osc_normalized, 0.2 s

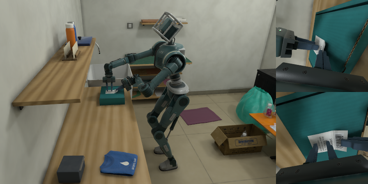R 570 3 84, 1 17 -99, -100 4 0, 28. L 500 7 83, 87 -4 -50, -50 2 -87, 0. Base. Camera 567 1768 866, -13 -90 -42, -99 14 0

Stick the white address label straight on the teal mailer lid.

[0.001, 0.006, -0.017, 0.000, 0.000, 0.000, 0.49, 0.000, 0.000, 0.000, 0.000, 0.000, 0.000, 1.00, 0.000, 0.000, 0.000]
